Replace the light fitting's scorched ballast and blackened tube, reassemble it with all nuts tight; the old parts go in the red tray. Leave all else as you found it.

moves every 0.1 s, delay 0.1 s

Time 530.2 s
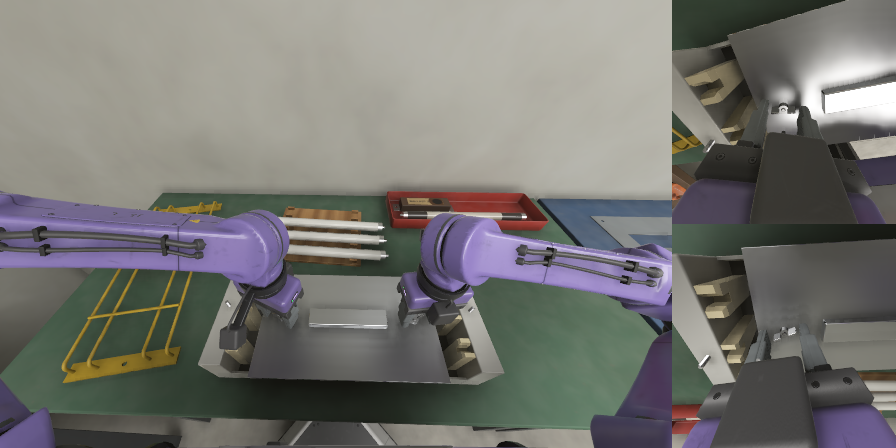C546 R540609295500600500402500478043e621568280 L475610296500600500595500468043e396534278 E500546

R500500500500432500500 L500500500500431500500
R500500500500432500500 L500499500500432500500e515473481
R500500500500432500500 L500499500500432500500
R500501500500432500500e496522505 L500500500501432500500e519473479
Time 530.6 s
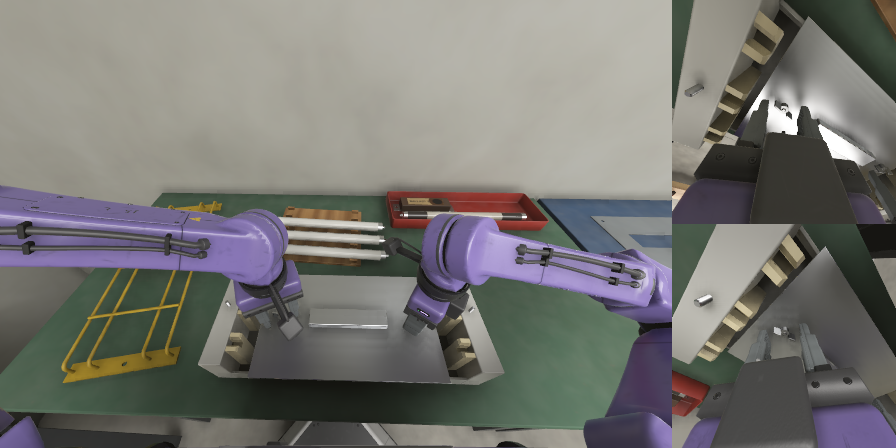C546 R540609295500600500459500409043e620575282 L475610296500600500582500557043e402523270 E500546

R500500500500436500500 L500500500501437500500
R500500499500445500500 L500500500500445500500
R500500500500461500500 L500499500500461500500e514485486
R500500500500478500500 L500499500500478500500
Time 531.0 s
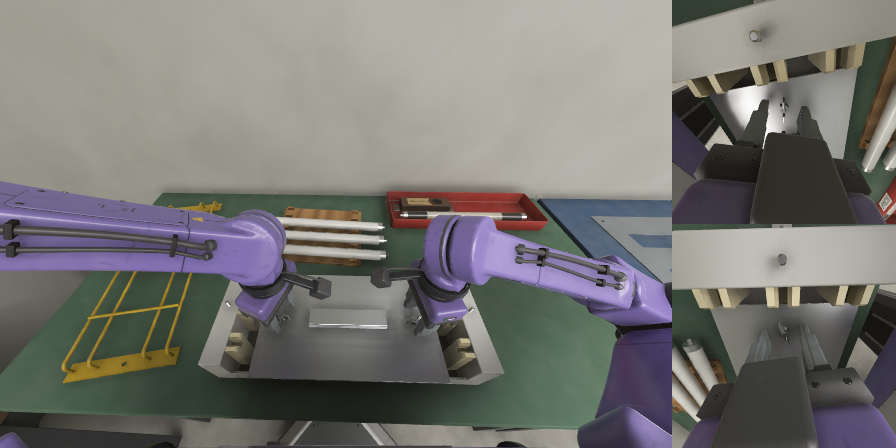C546 R540610295500600500521500402043e619580283 L475610296500600500533500594043e408516264 E500546

R500500500
hold
hold
hold
R500500500500501500460 L500500500500501500460
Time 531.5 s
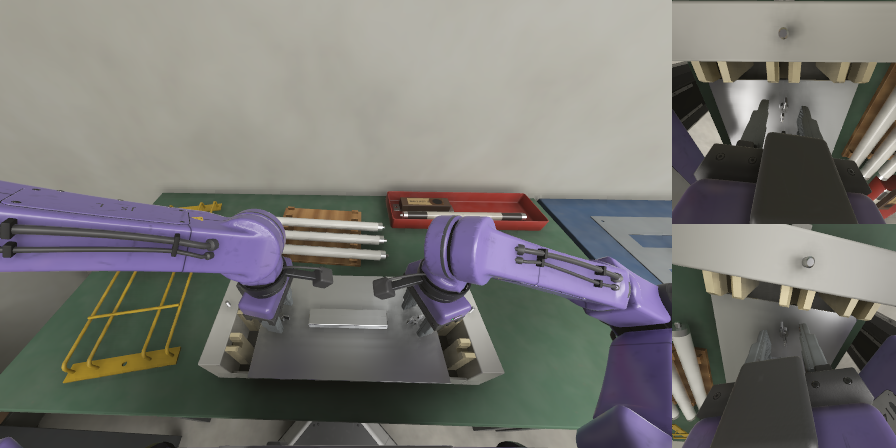C546 R540610295500600500533500406043e618582283 L475610296500600500520500598043e410514263 E500546

R500500500500501500460 L499501500500500500460
R500500500500500500460 L499501500500500500478
hold
hold
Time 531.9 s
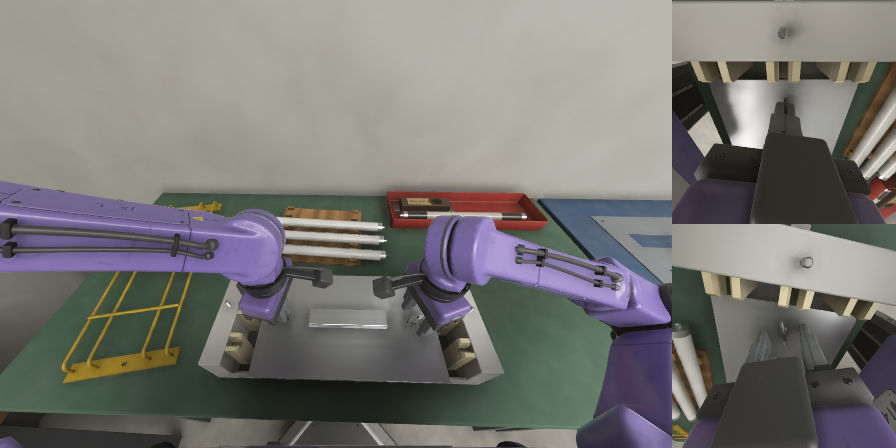C546 R540610295500600500532500405043e618582283 L475610297500600500521500598003e409514263 E500546

hold
R499500500500500500487
hold
R499500499500507500500 L499501500500507500500
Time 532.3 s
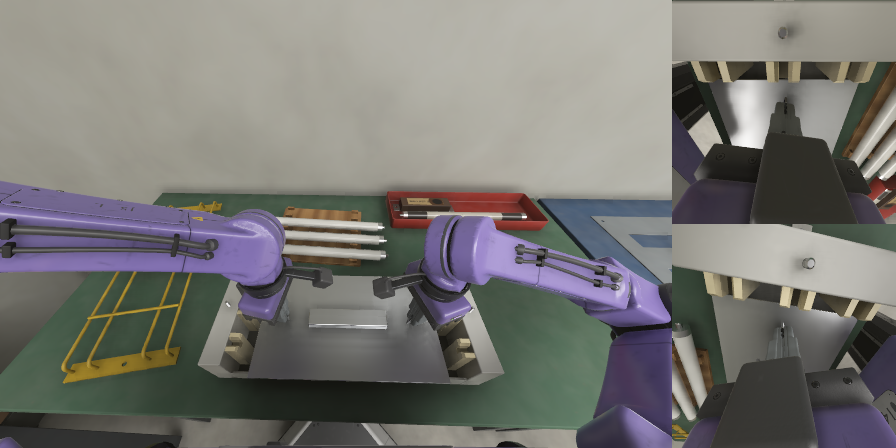C546 R540610295500600500533500405003e618582283 L475610296500600500521500598003e409514263 E500546

R499500499500520500500 L499501499500520500500
R499500499500536500500e503490498 L499501499500537500500e484515514
R499500499500551500500 L499501499500552500500
R499500499500560500500 L499501500500561500500e477527522
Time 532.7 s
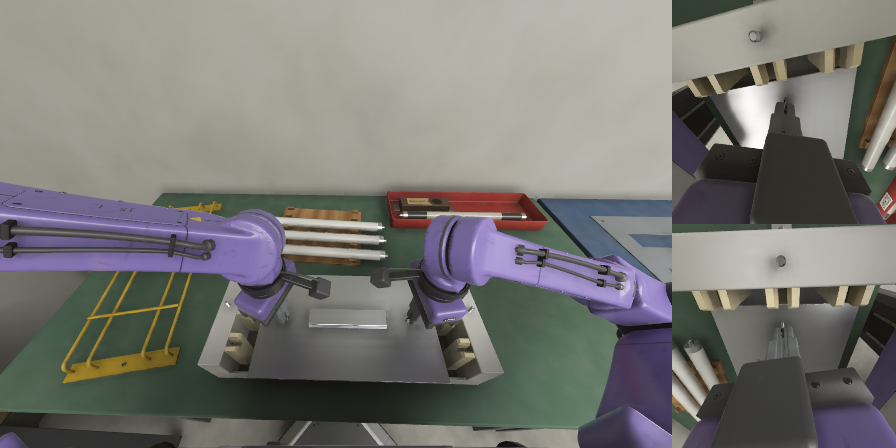C546 R540610295500600501506501400003e619580283 L475610296500600500547500588003e407516264 E500546

R499500499500564500500 L499501500500566500500
R499500500500565501500e504483495 L499501500500567500500e481529521
R499500500500566501500 L499501500500568500500
R499500500500566501500 L499501500500567500500e486528518
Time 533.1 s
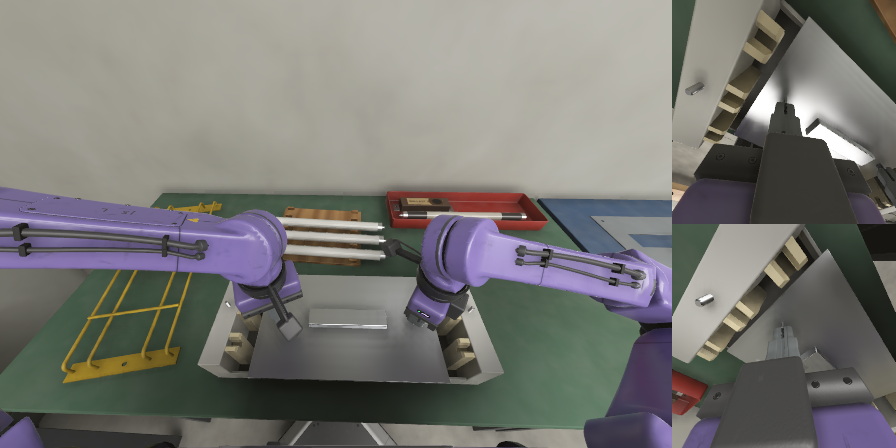C546 R540610295500600500435500424003e620573281 L475610296500600500595500530003e400525271 E500546

R500500500500566500500 L499501500500567500500
R500500501500566500500e502486495 L500501500500567500500e489528516
R500500501500566500500 L500501500500567500500
R500500501500566500500 L500501500500567500500e492526514
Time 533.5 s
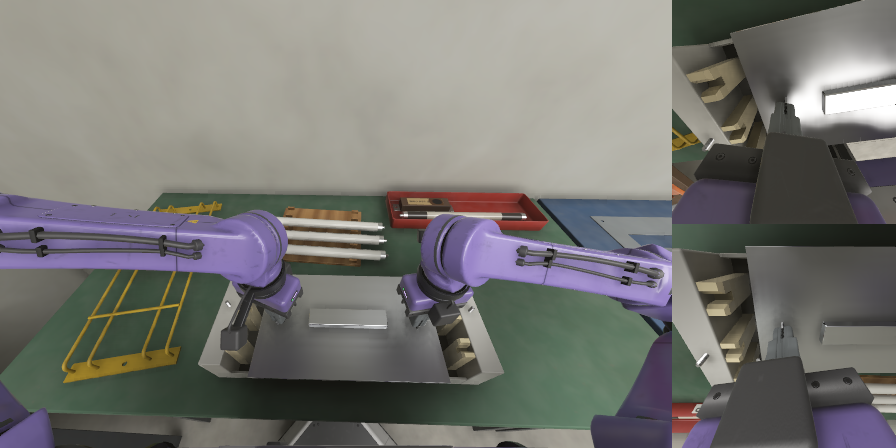C546 R540610295500600500400500494003e621568280 L475610297500600500588500452003e395534277 E500546

R500500501500566500500 L500501500500567500500
R501500501500565500500e500486496 L500501500500567500500e495525512
R501500501500565500500 L500501500500567501500
R501500500500565500500 L500501500500567501500e497525512
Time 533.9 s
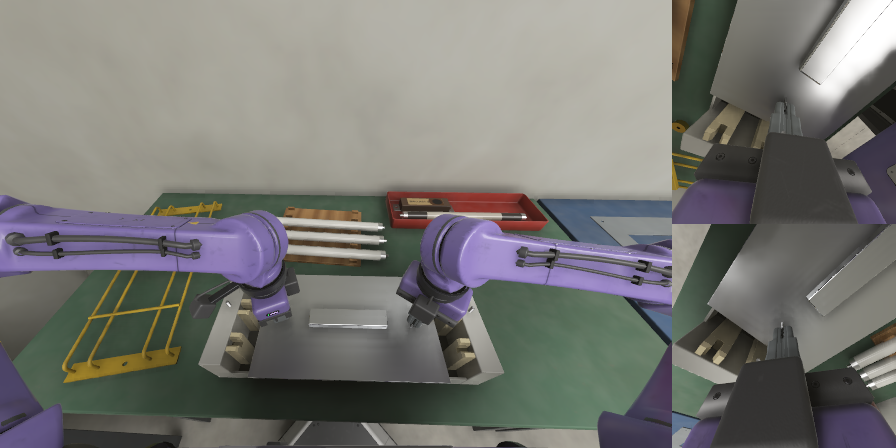C546 R540610295500600500425500567003e622562278 L475610297500600500526500403003e393543281 E500546

R501500500500566500500 L500501499500567501500
R501500500500566500500e499487496 L500501499500562501500
R502500500500566500500 L500501499500554501500
R502500500500561500500 L500501499500539501500
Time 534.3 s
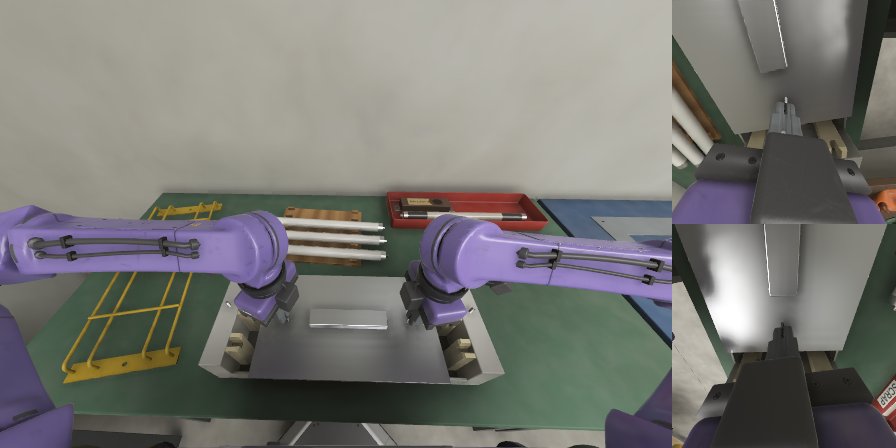C546 R539610295500600501495499600003e622557276 L475610296500600500452500412003e392551285 E500546

R502500499500553500500e499490495 L500501499500523501500
R502500499499539500500
R502500499499522500500
hold
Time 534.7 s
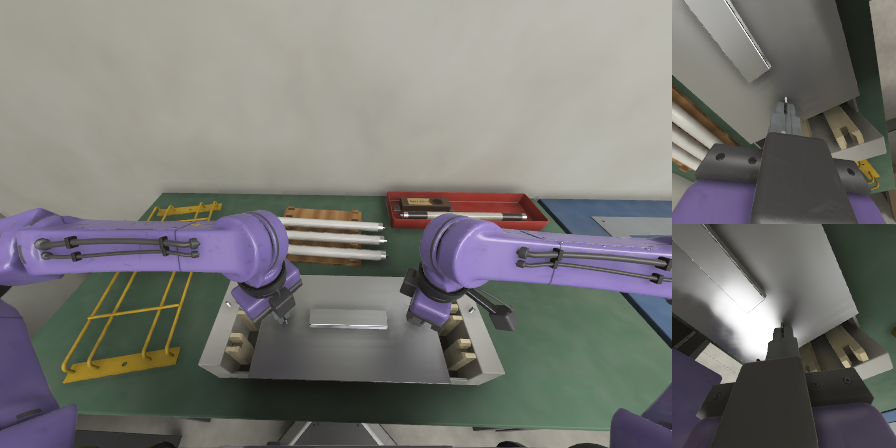C546 R540610295500600500550500586003e621553274 L475610296500600500431500428003e392553286 E500546

hold
hold
R501500499500502499527 L500501499500501500527
hold
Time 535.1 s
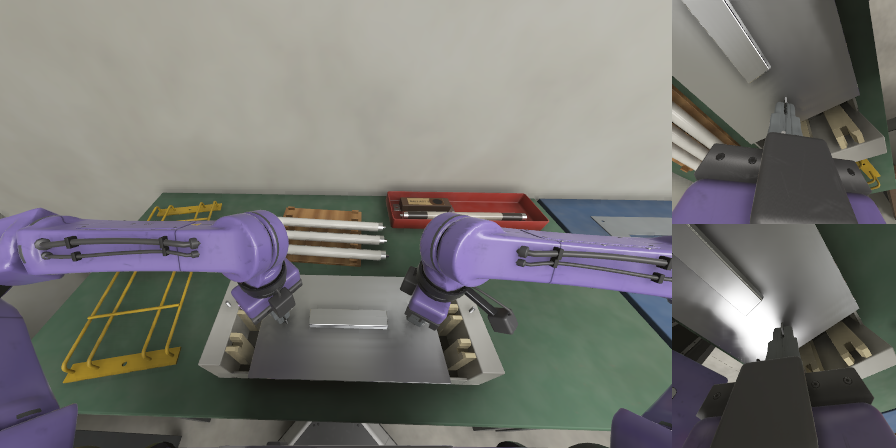C546 R540610295499600500554500584003e621553274 L475610297500600500431500428003e392553286 E500546

hold
hold
R500499500500500500500 L500499500
R500494500 L500493500
R501487500 L501487503500499500500e502496500
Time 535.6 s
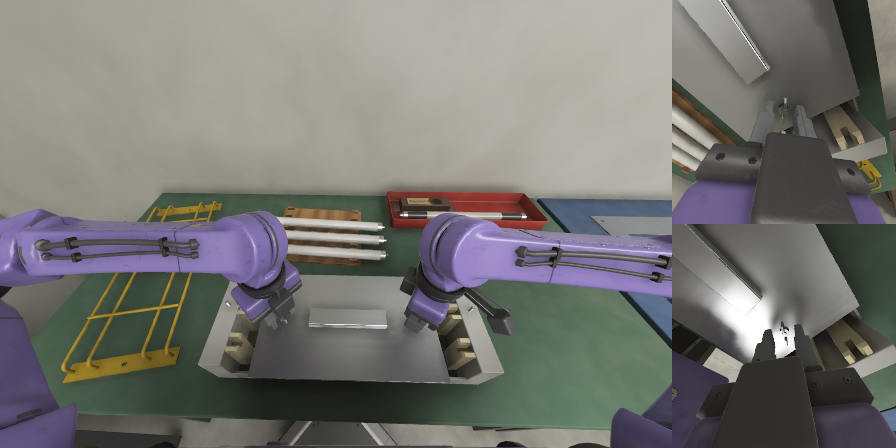C546 R540610295500600500555500584030e621553275 L475610296500600500430500428030e391553286 E500546

R505475504500498500500 L504482514500494500500e507493503
R510466510500495500512 L508482527500488500510e513490507
R520463521500489500500 L512490540500482500500e518491512
R530467530500484500500 L515499548500479500500e522495516
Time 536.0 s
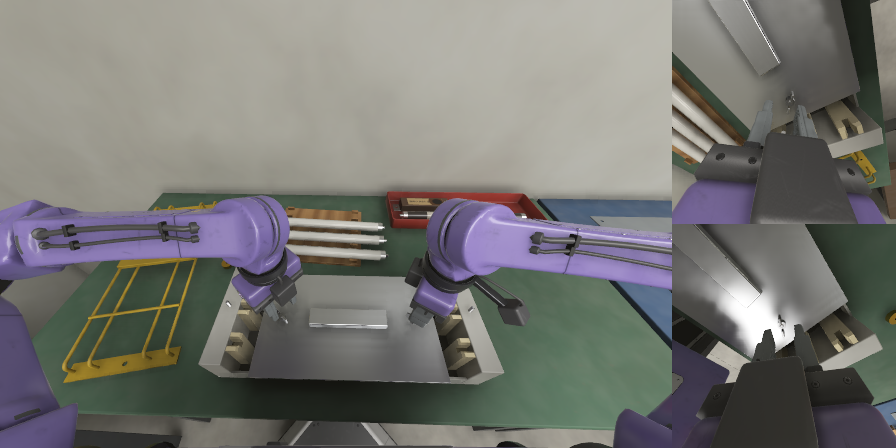C546 R541603297500600500553500585038e622551273 L476605301500600500435500424040e393551287 E500546

R537477538500480500500 L516506552500477500500e523499518
R540486541500479500500 L516510553500477500500e526501519
R541495542500478499500 L516512553501477500500e527503519
R542500542500478499500 L516512553501477500500e529503519
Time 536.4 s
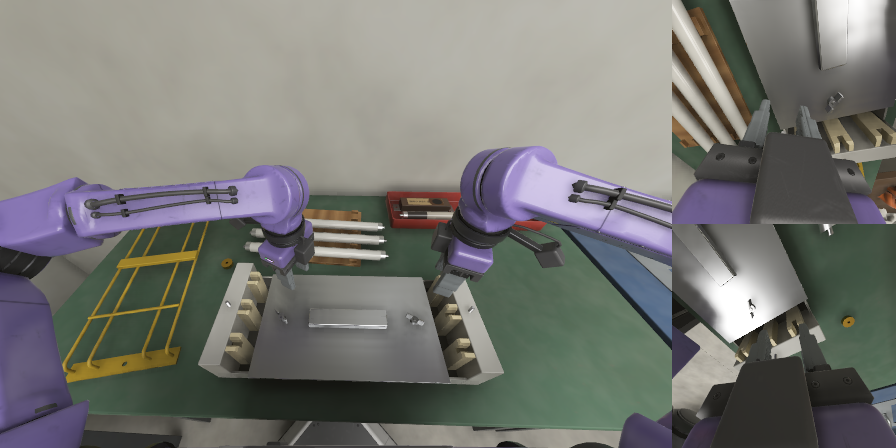C546 R552593308499600500534500594042e625553268 L481605318500600499456499410040e401550292 E500546

R542507542500478499500 L515511550501478500500e528504517
R542513542500479500500 L513510545501480500500e527504515
R538524539501480500500 L510508533501485500500
R534534535501482499500 L507505522501490500500
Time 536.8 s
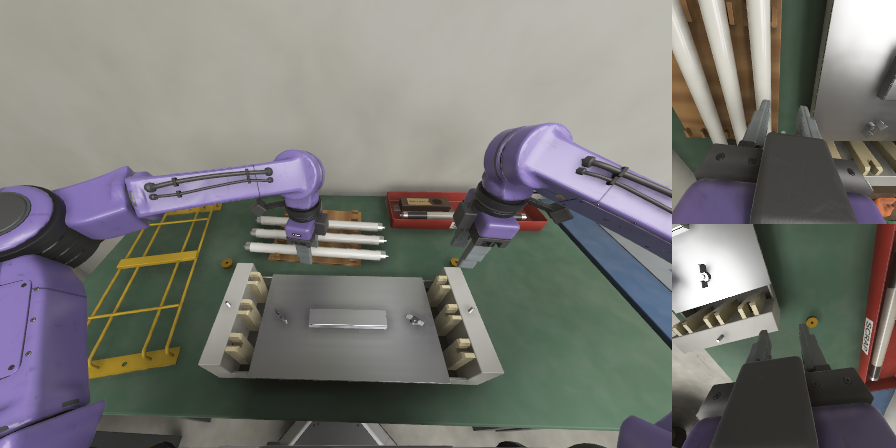C546 R567594323499600499508501600042e627559267 L486609335500600499481499402040e411551299 E500546

R525542526501486499500 L504503512501494499500
R517544517501491499500 L501501506
R509536509 L500501503
R503525504
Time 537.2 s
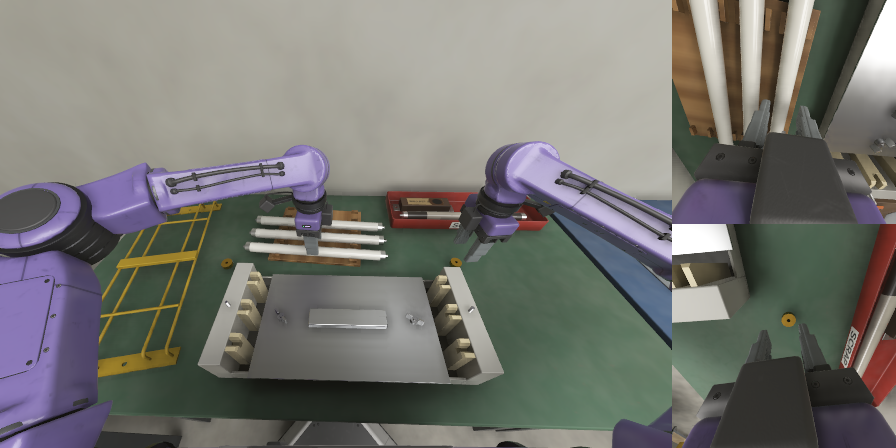C546 R577609333500600500489500599042e628566268 L488611341500600500491500400040e415552300 E500546

R500514501501499500500
R499508500
hold
R500501500
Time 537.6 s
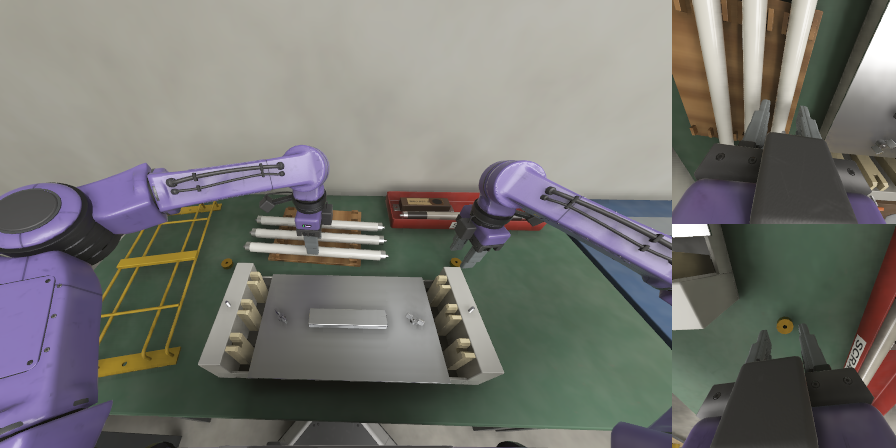C546 R578614334500600500488500599042e628567267 L488611341500600500491500400040e415552300 E500546

hold
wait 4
L500504500
L499509500500499500500
L499517500
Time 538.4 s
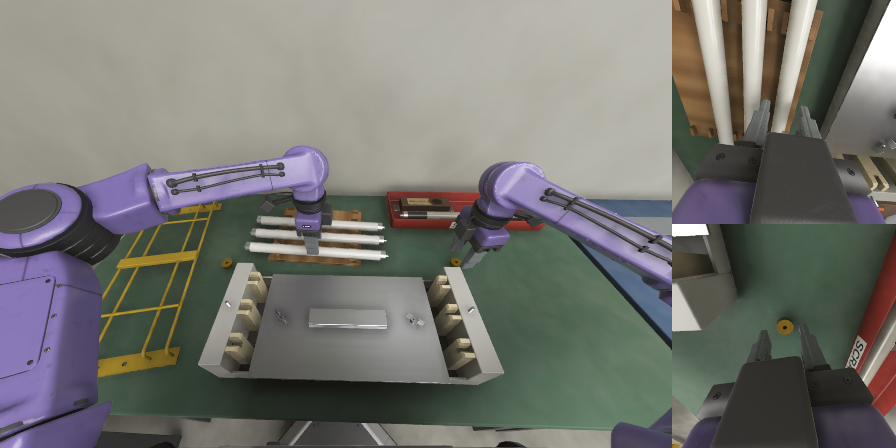C546 R578614334500600501488499599042e628567267 L488611341500600500491500400040e415552300 E500546

L499521500
L499520500
L500515500
L500508500
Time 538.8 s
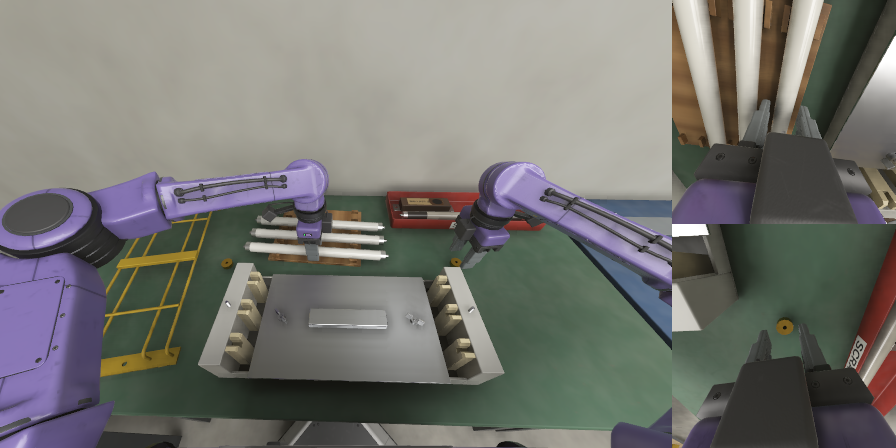C546 R578614334500600501488499599042e629567267 L488618341500600500492500400040e414554301 E500546

L500504500
Le500503501
hold
hold
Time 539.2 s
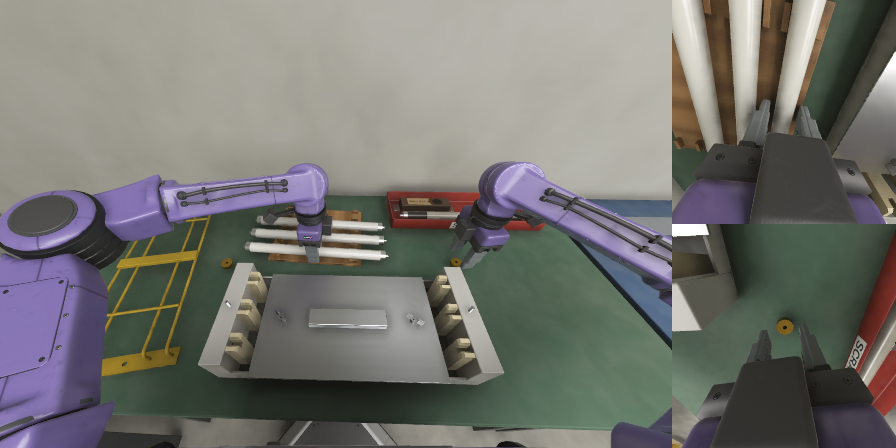C546 R578614334500600501488499599042e628567267 L488620341500600500492500400040e414555302 E500546

L500500500500500500460
hold
hold
hold
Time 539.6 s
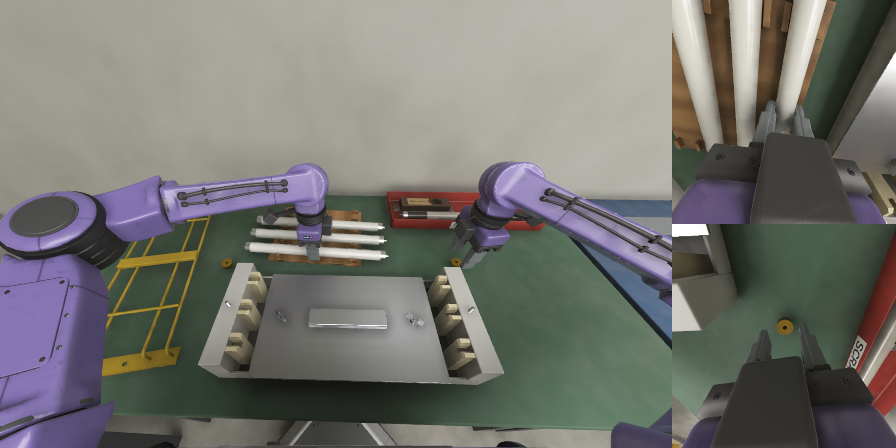C546 R578614334500600501488499599042e629567267 L488620342500600500492500400025e414556302 E500546

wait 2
L500494500
L500487499
L501474498
L502463495e502483495
L506454486e502477492
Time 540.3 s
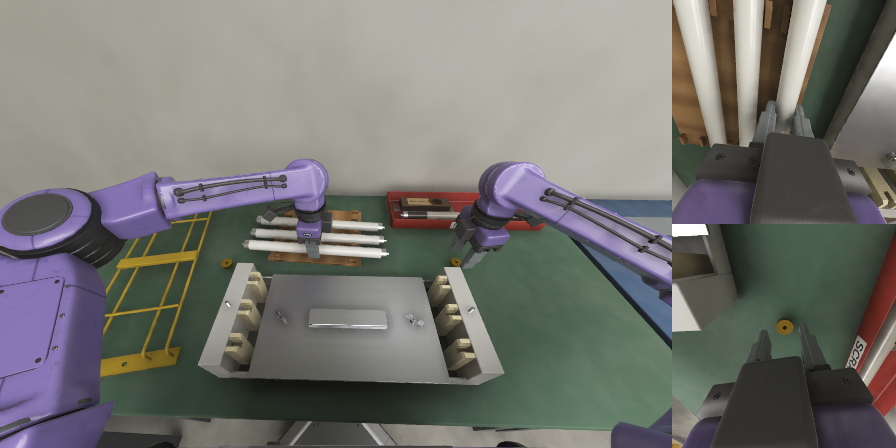C546 R578614334500600500488499599042e628567267 L488616341500600500492500400025e414553301 E500546

L510452476500499500500e503474490
L515459463e504472489
L520469454499498500500e506474489
L523481448499498501500e507478491
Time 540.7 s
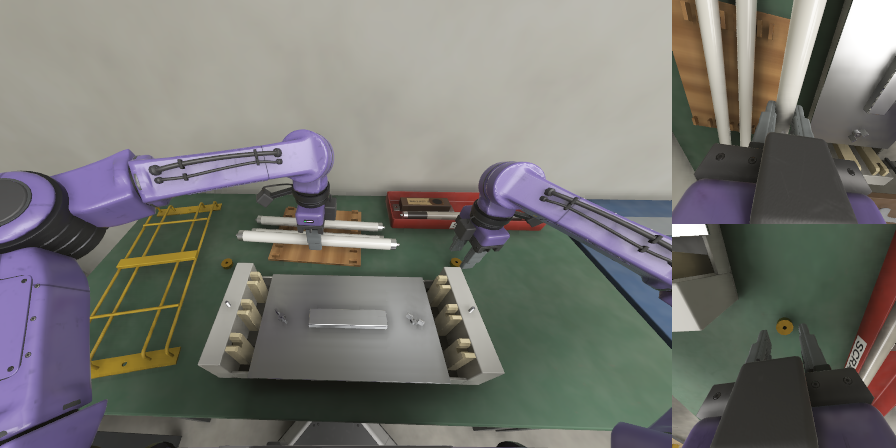C546 R578614334500600500488500599042e629567267 L491600334501600501493501400025e415545298 E500546

L524491444499497500500e509481492
L525497443e511483494
L524500443500498500500e513483494
L523501447500498500500e516484495
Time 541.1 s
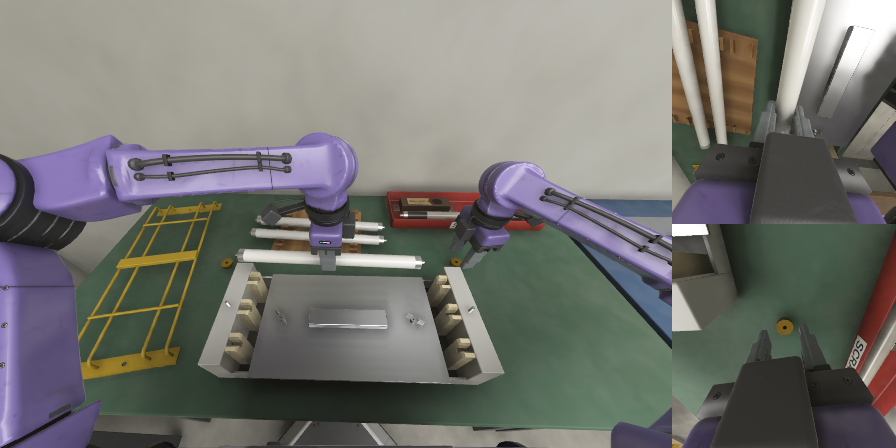C546 R578614334500600500488500599042e628567267 L499595316500600500496500400025e418538295 E500546

L520502453e515486495
L515501466e512490497
L509500478499499500500e508494498
L505500489
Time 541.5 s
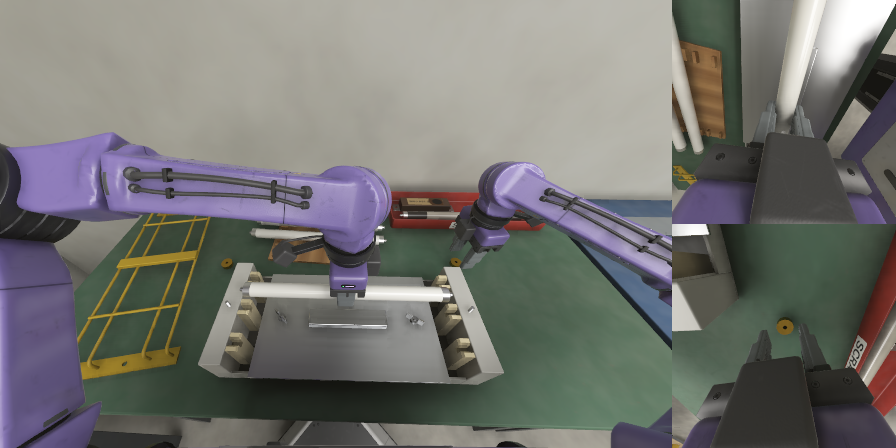C546 R578614334500600501488499599042e628567267 L507596298500600501497501400025e423532293 E500546

L503500494
hold
hold
L500500499
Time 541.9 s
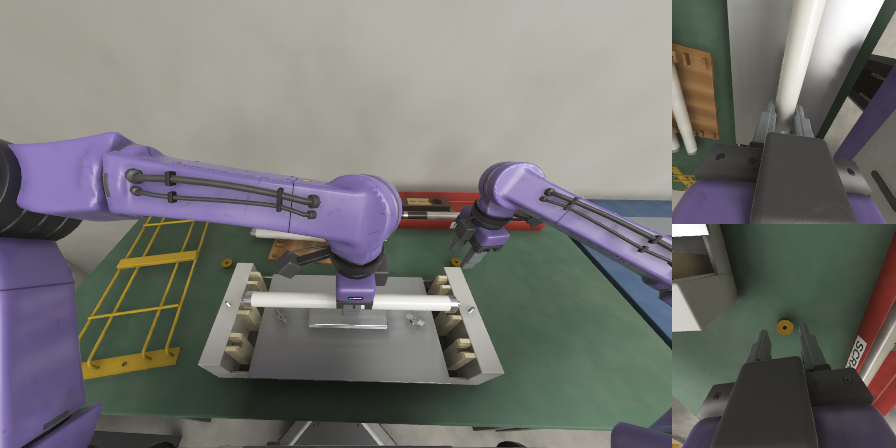C546 R578614334500600501488499599042e628567267 L508596296500600500498500400025e424532293 E500546

hold
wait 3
L499505500500500499500
L498511500
L497516500
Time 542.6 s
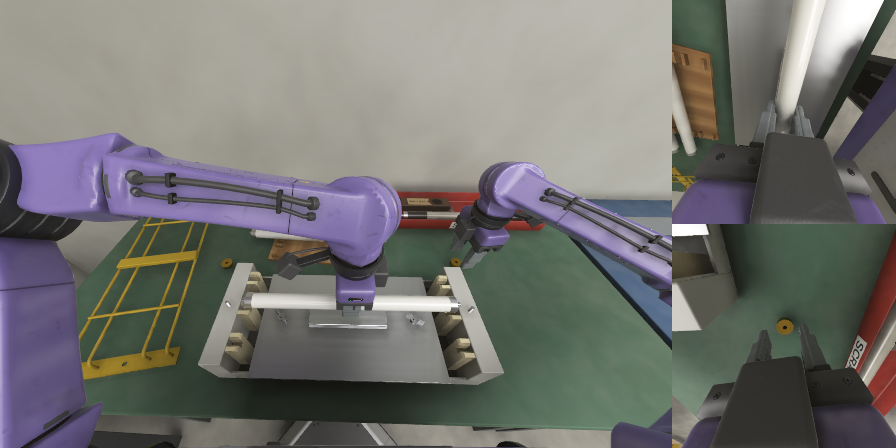C546 R578614334500600501488499599042e628567267 L508597296500600500498500400025e424532293 E500546

L498517500
L499517500
L500516499
L500517499
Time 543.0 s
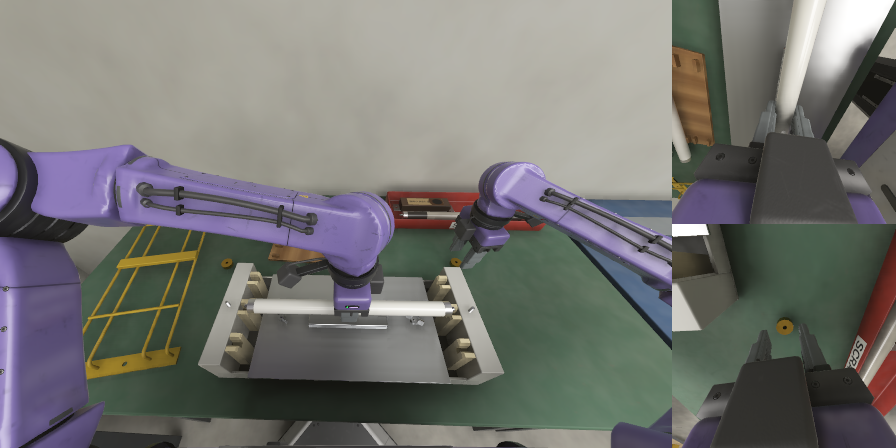C546 R578614334500600501488499599042e628567267 L507602296501600500498500400025e424534294 E500546

L500518499e502510507
L500517500
L500515500
L500511500
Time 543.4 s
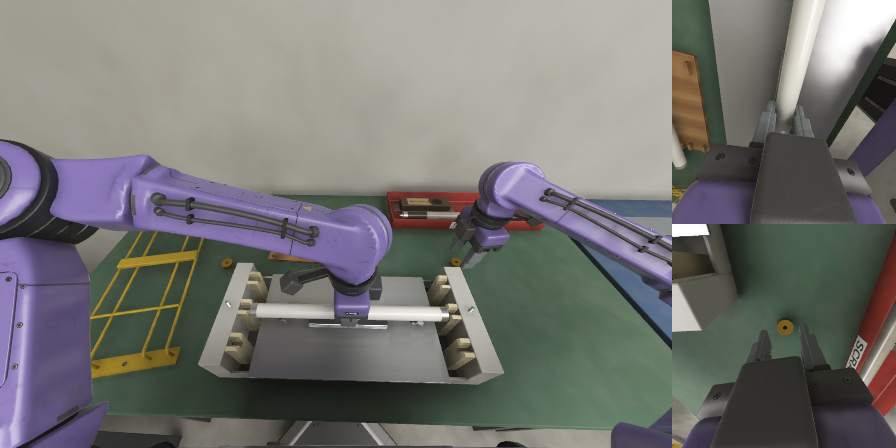C546 R578614334500600501488499599042e629567267 L507606296501600500498500400025e424536296 E500546

hold
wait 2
L499508500
L499505500
L499502500
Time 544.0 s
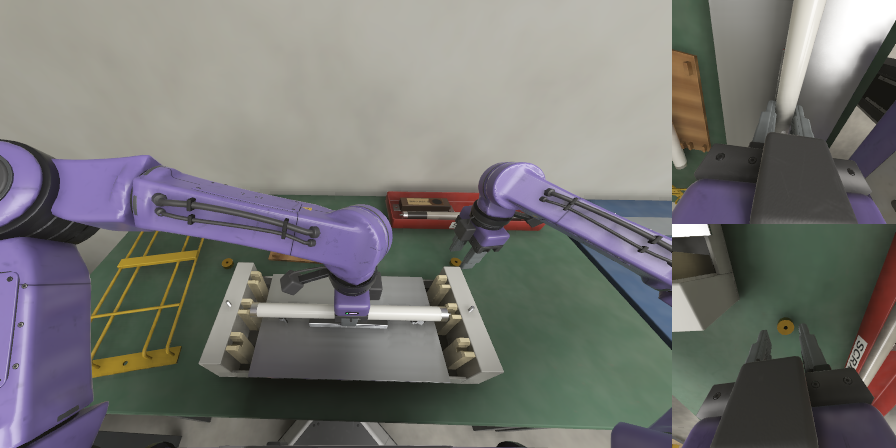C546 R578614334500600501488499599042e629567268 L507606296501600501498501400025e425536296 E500546

L500499500
L500498500
hold
hold
hold
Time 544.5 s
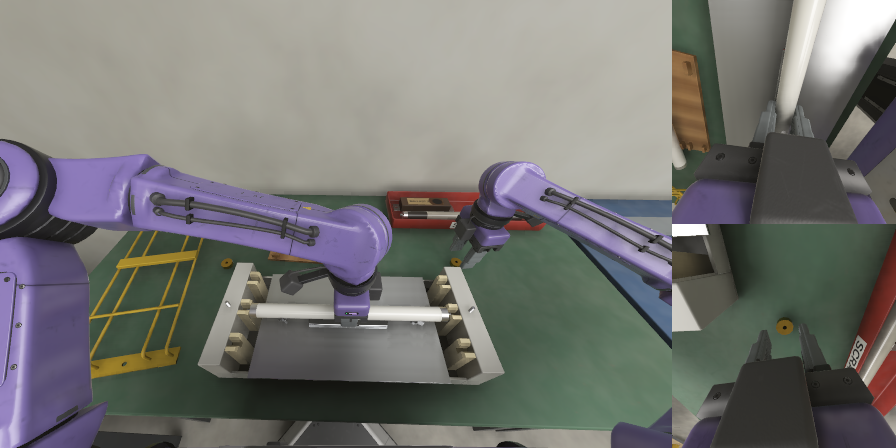C546 R578614334500600501488499599042e628567267 L507606296501600500498500400025e424536295 E500546

L500498500500500500515
hold
hold
hold
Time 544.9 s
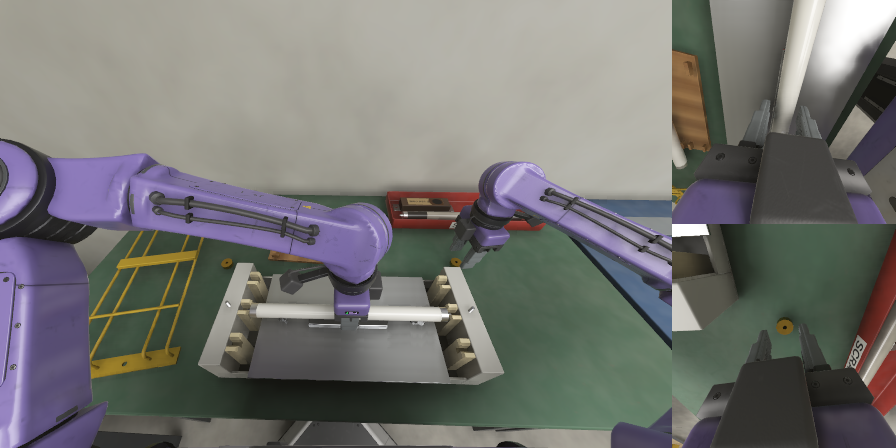C546 R578614334500600501488499599042e628567267 L507606296501600500498500400040e424536295 E500546

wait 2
L499497500
L499491500
L499478502
L499464506e496489491
L495461519500501500500e494492493
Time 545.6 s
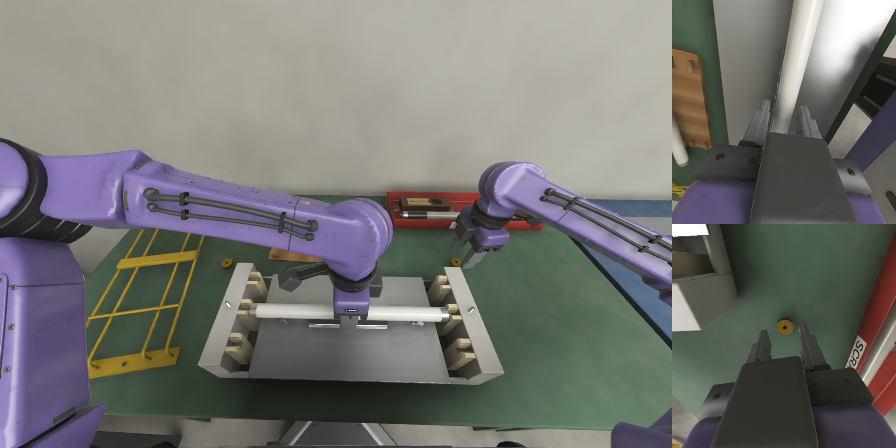C546 R578614334500600501488499599042e628567267 L507603296501600500498500400040e424534294 E500546

L491472538e492502499
L486489555500502500500e493511506
L484504563e495519511
L484513565e497523514
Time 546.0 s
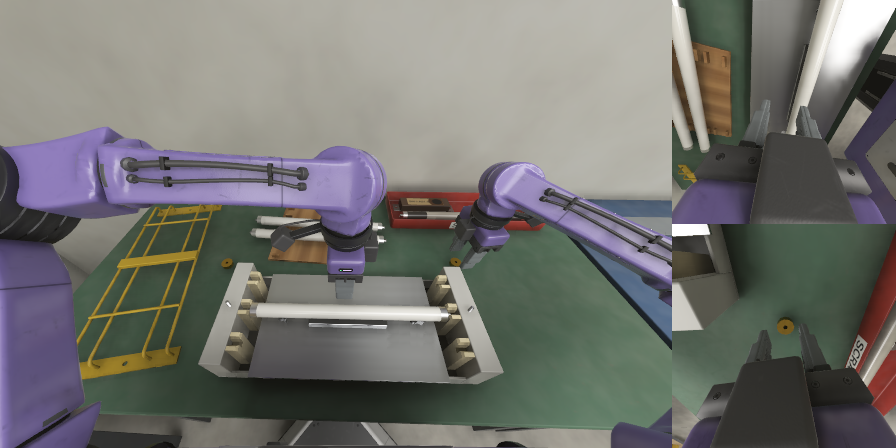C546 R578614334500600501488499599042e629567267 L504593310501600500496500400040e421536295 E500546

L484519564501501501500e500525515
L484522564501502501500e503525515
L484523564e506526515
L484523564e508526514
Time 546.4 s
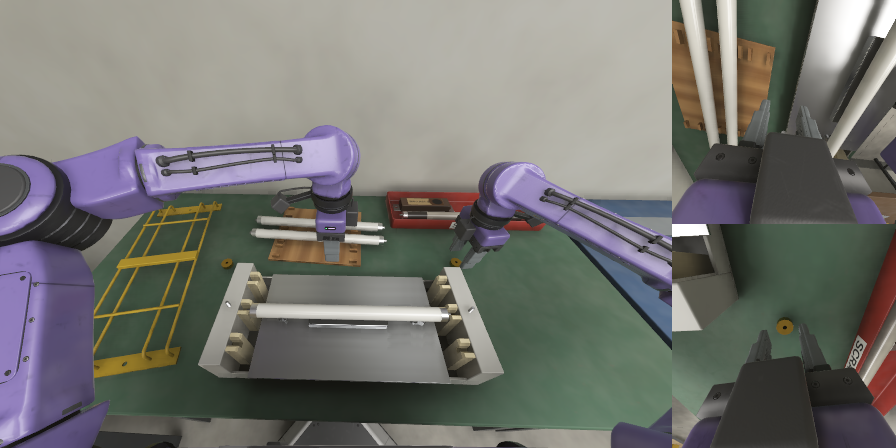C546 R578614334500600501488499599042e629567267 L499598329500600499495499400040e421542298 E500546

L484523564501501500500e512526514
L485522562501502500500e516525513
L486520558e519524512
L489517548
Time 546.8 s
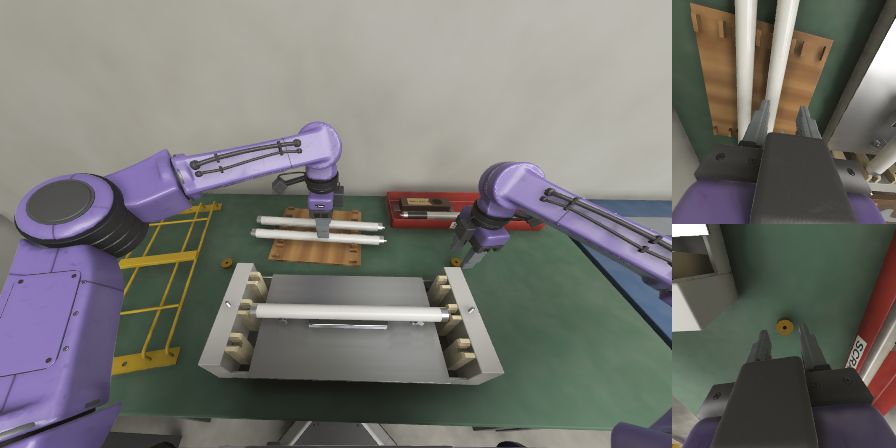C546 R578614334500600501488499599042e629567267 L494605351500600499493499400040e425551303 E500546

L492512533501501500500
L495507520
L498504510
L499502505
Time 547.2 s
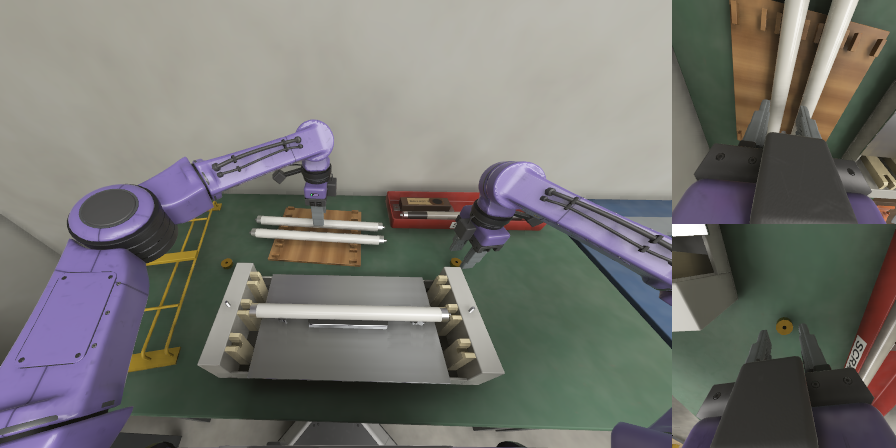C546 R578614334500600501488499599042e628567267 L490610365500600499492499400040e431556306 E500546

hold
L500500501
hold
hold
hold
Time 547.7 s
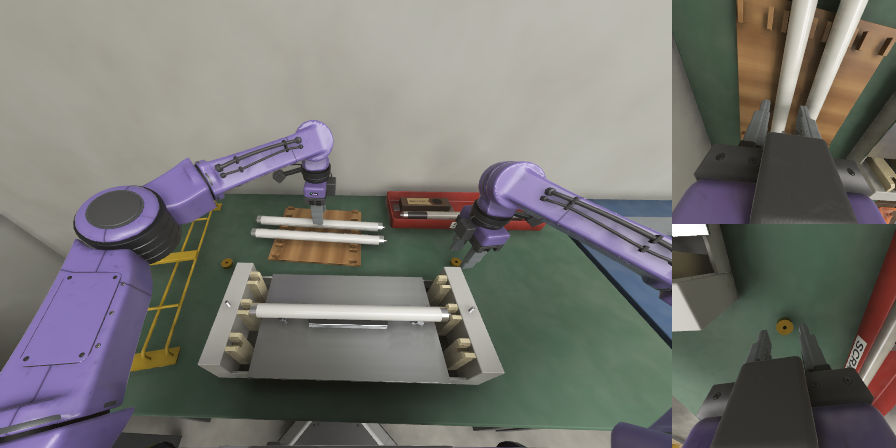C546 R578614334500600501488499599042e628567267 L490610366500600500492500400040e431557306 E500546

L500504500
L499509500
L498517500
L498522501
L499521500
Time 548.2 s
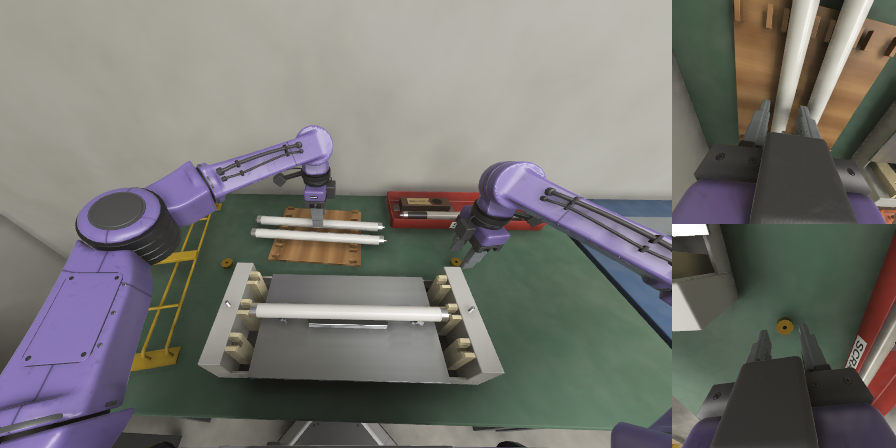C546 R578614334500600501488499599042e628567267 L490614366500600500492500400040e431558306 E500546

L500516500
L500508500
L500504500
hold
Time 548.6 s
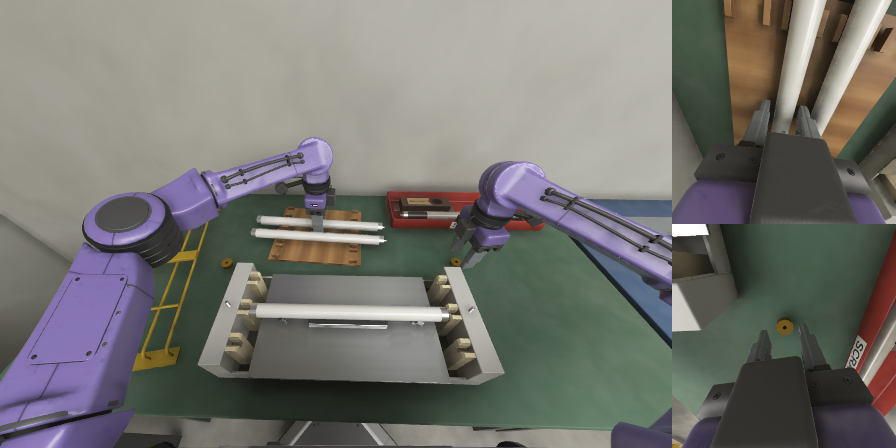C546 R578614334500600501488499599042e628567267 L490619366500600500492500400040e431560307 E500546

hold
L500500500500500500460
hold
hold
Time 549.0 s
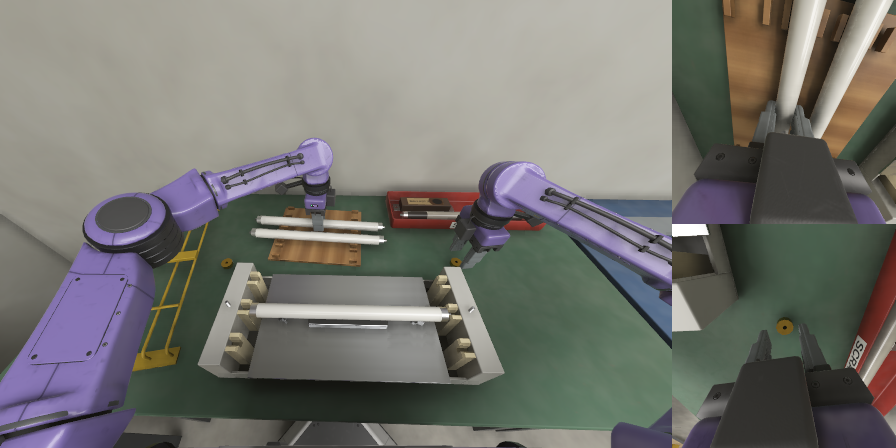C546 R578614334500600501488499599042e628567267 L490619367500600500492500400025e431560307 E500546

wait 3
L500494500e500499500
L500486499e499497499
L500471497e499488497
L501460493e499481495
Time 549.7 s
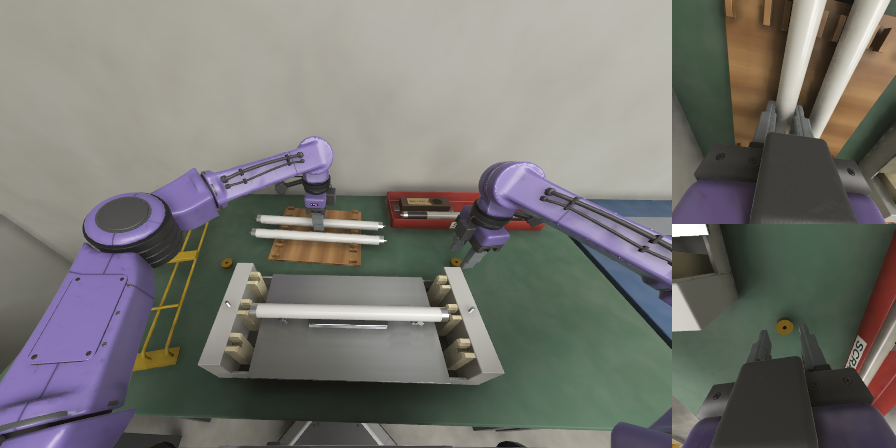C546 R578614334500600500488499599042e628567267 L490617366500600500492500400025e430559307 E500546

L504454480e493475492
L507456466500499500500e487472489
L510464452e482472487
L511473443e481474486
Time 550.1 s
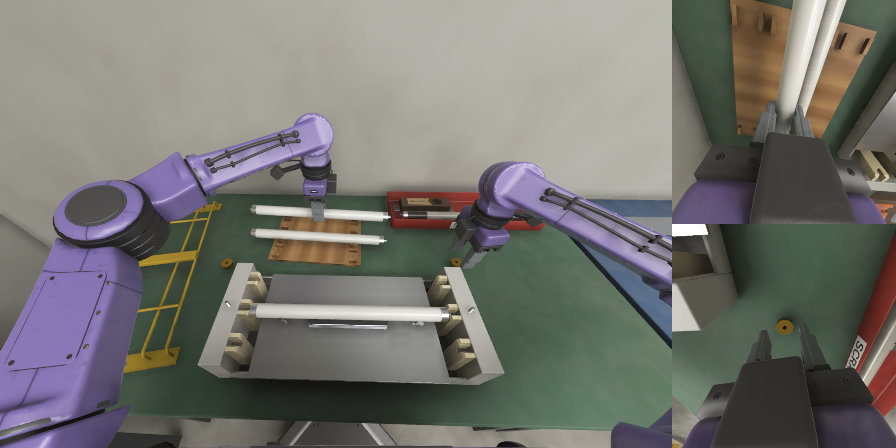C546 R578614334500600500488500599042e628567267 L491604361500600501492501400025e428553304 E500546

L512483438499499500500e481477486
L513489436e484480487
L513493436499498500500e488481487
L513494435e491482487
